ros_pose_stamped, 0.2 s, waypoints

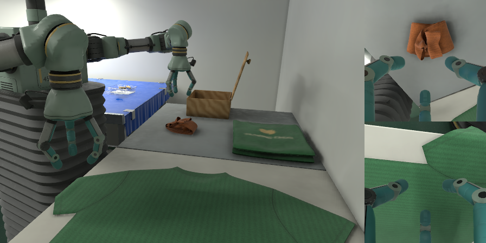R 516 -288 151, 0 0 -100, 11 99 0, 57, tips 0 -36 147, 32 18 147, -32 19 147. L 400 347 169, 0 0 -100, 95 31 0, 66, tips 0 41 147, 36 -21 146, -35 -21 147. Base. Camera 984 -650 408, -47 83 -30, 87 50 2
right_pose: {position: {x: 0.5163, y: -0.2884, z: 0.1505}, orientation: {x: -0.053, y: -0.999, z: -0.002, w: 0.001}}
right_gripper: {position: 0.0572}
right_thumb: {thumb_x: 0.0000, thumb_y: -0.0365, thumb_z: 0.1465}
right_index: {index_x: 0.0316, index_y: 0.0184, index_z: 0.1467}
right_middle: {middle_x: -0.0317, middle_y: 0.0186, middle_z: 0.1466}
left_pose: {position: {x: 0.4004, y: 0.3472, z: 0.1692}, orientation: {x: -0.586, y: -0.810, z: 0.000, w: 0.001}}
left_gripper: {position: 0.0662}
left_thumb: {thumb_x: 0.0000, thumb_y: 0.0408, thumb_z: 0.1465}
left_index: {index_x: 0.0358, index_y: -0.0210, index_z: 0.1463}
left_middle: {middle_x: -0.0353, middle_y: -0.0206, middle_z: 0.1468}
base: {forward: 0.0000, left: 0.0000, turn_left: 0.000}

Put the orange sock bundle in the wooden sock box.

right_pose: {position: {x: 0.5164, y: -0.2880, z: 0.1506}, orientation: {x: -0.053, y: -0.999, z: -0.001, w: 0.001}}
right_gripper: {position: 0.0569}
right_thumb: {thumb_x: 0.0000, thumb_y: -0.0367, thumb_z: 0.1469}
right_index: {index_x: 0.0312, index_y: 0.0183, index_z: 0.1467}
right_middle: {middle_x: -0.0318, middle_y: 0.0188, middle_z: 0.1468}
left_pose: {position: {x: 0.4004, y: 0.3473, z: 0.1692}, orientation: {x: -0.586, y: -0.810, z: 0.000, w: 0.000}}
left_gripper: {position: 0.0663}
left_thumb: {thumb_x: 0.0000, thumb_y: 0.0401, thumb_z: 0.1465}
left_index: {index_x: 0.0365, index_y: -0.0213, index_z: 0.1464}
left_middle: {middle_x: -0.0353, middle_y: -0.0207, middle_z: 0.1468}
base: {forward: 0.0000, left: 0.0000, turn_left: -0.013}
